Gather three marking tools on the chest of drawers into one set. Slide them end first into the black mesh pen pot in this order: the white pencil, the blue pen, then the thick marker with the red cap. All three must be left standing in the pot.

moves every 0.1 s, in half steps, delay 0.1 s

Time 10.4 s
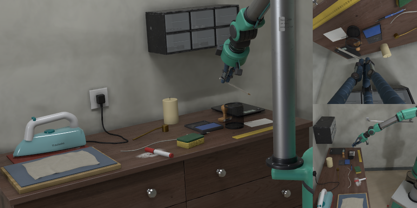C513 R562604766481572567430538440008e607491608

R507476527497504529500
R508472529496504532500
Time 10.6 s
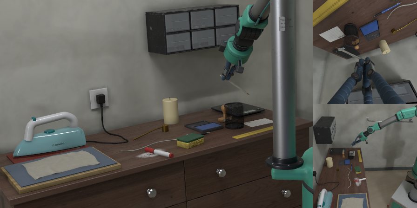C513 R564602769476570567425530441008e609492609

R509472537492504540500
R513470547488504546500
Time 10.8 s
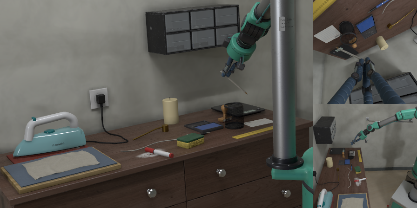C513 R564599772469568566421520442008e612497609

R514470555484504550500
R515478557479502550500
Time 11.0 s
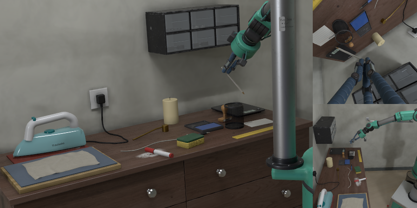C513 R566596777459565564418505443008e615502612

R516494550477500548500
R517508541475500545500
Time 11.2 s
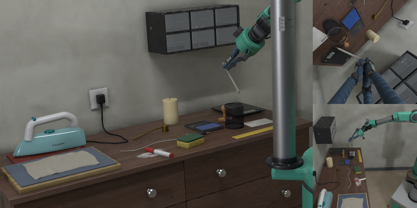C513 R567593783448562559418486444008e618507619

R512516525477500538500
R509518511478500531500
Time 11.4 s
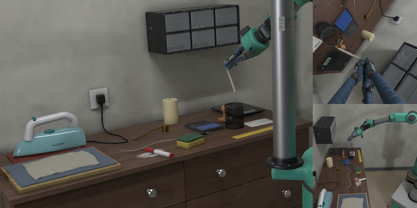C513 R569594788439558554422467446008e621512626

R503512501486500519500
Re507522506
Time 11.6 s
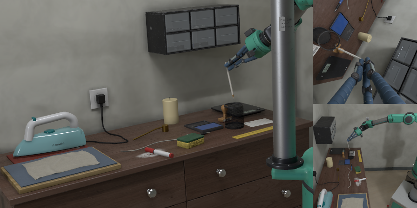C513 R570595789433555550426457449008e623515632

R499498498
hold
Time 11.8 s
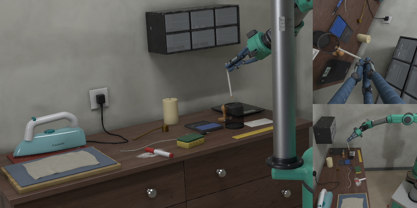C513 R570596789430553548429451451008e624517632

hold
hold
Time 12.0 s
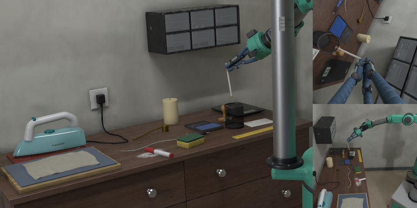C513 R570596789430553548428451451008e624517632

R499514498
R499532498
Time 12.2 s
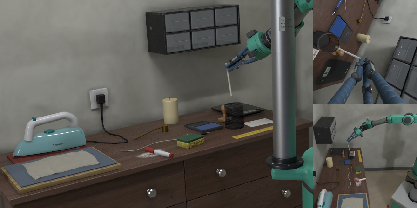C513 R570596789430553548428451451008e624517632

R502552495
R505562491
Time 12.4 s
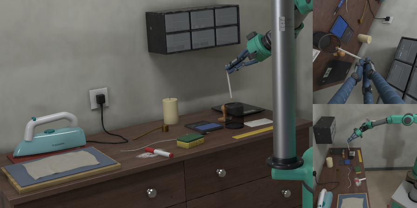C513 R570600789430554548428451451008e624519633

R505568487
R506564489
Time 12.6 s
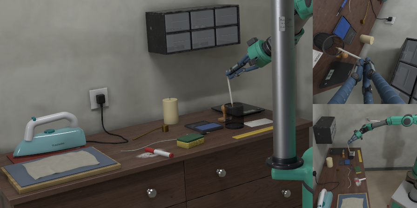C513 R571606788430554548428451451008e624522633

R506558489
R506550489
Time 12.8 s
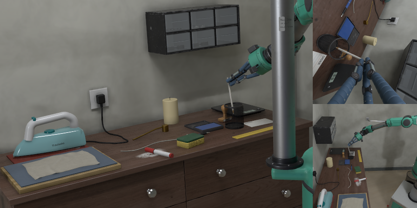C513 R571613787430554548428451451008e624525634

R503540492
R502528495
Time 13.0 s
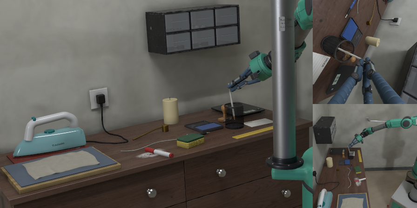C513 R572619786430553548428451451008e624527634

R501518497
R501510497500500500515
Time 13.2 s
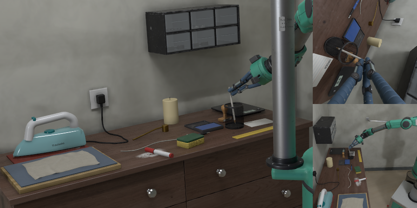C513 R572622785430554548428451451008e625529634

R501504497
Re503512497
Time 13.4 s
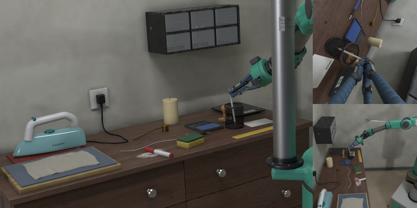C513 R572624785430553548428451451008e625529634

hold
hold
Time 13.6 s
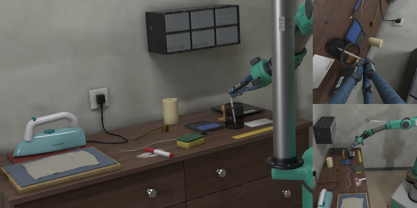C513 R572624785430553548428451451008e625530634

hold
hold
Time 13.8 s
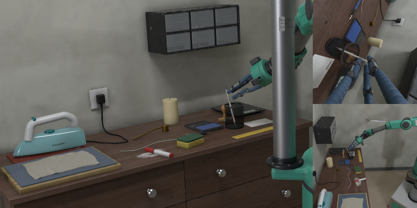C513 R572624785430553548428451451023e625530634

hold
hold
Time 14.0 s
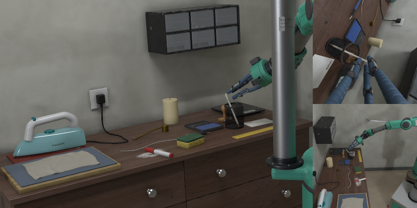C513 R572624785430553548428451451023e625530634

hold
R510486494
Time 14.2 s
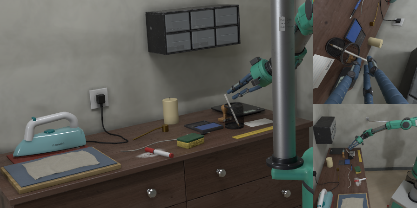C513 R572624785430553548428451451023e625530634

R517472484498498501500e509482485
R519454468492494501500e510470483
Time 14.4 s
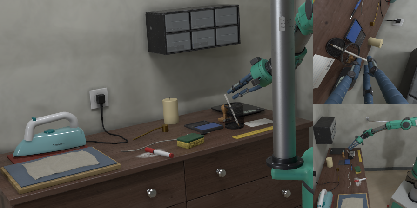C513 R573623784430554548428451451023e625529633

R510454457481488501504
R477476449471482499500
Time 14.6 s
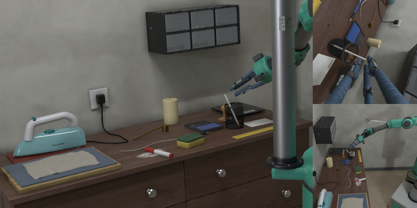C513 R575619781429554545429449451023e626527631

R441516446464478497500
R418542452463476494500
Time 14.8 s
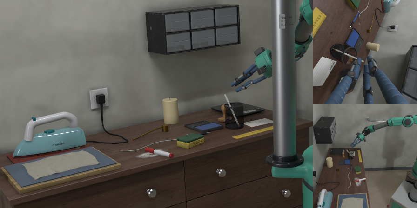C513 R575615777427557539432446451023e626522632

R417546456464478491500
R417552461465478488500
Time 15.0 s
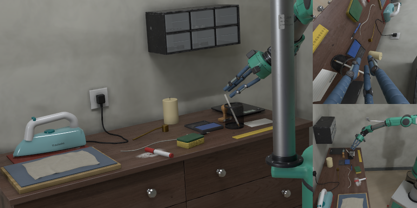C513 R565619771426563522435439454027e623523637

R418558464468480485500
R422560467471482482500e447546554
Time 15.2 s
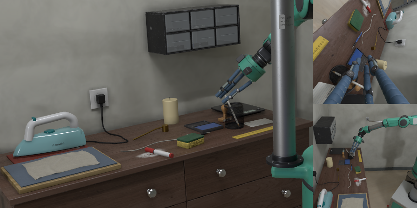C513 R556625766427568507436436457027e618525643

R424560468473482481500e442554549
R433562473476484478500e442556549
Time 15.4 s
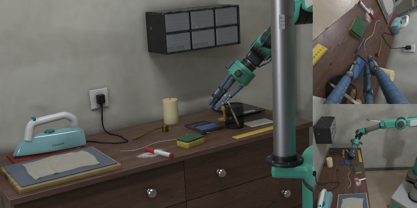C513 R548631763432573495435436460027e613530649

R447556481480486478500e445552544
R464542487485488480500e456546535
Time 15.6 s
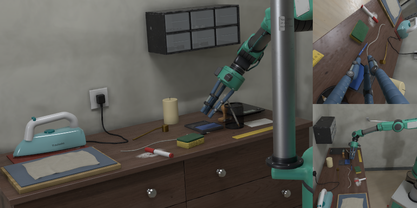C513 R542636760437576486433437461027e606536654

R480532493491490484500
R492516497
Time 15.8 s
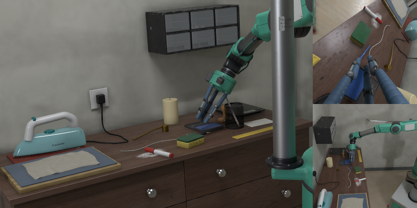C513 R536643758446581476429441462027e601541658

R497502499499498498500
hold
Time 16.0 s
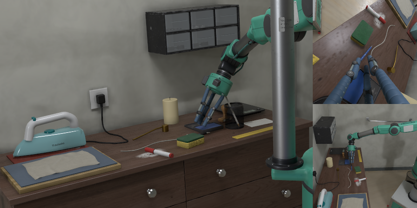C513 R535645758449582473428443461027e599543660

hold
R497512497
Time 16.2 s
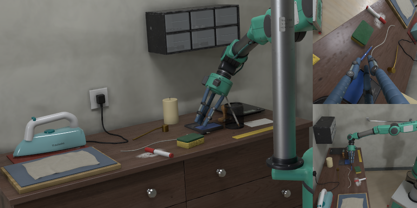C513 R535645758450582473428443461027e599544660

R497526497
R493536494500498500500
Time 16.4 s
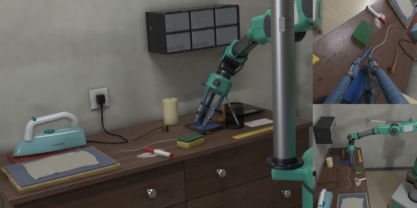C513 R535645758450582473428443461027e599544660

R494532496
R494530496
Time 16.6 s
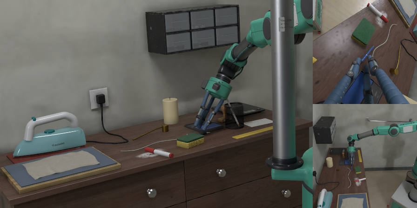C513 R534649757450582472428443461027e598546661

R494526496
R497518497
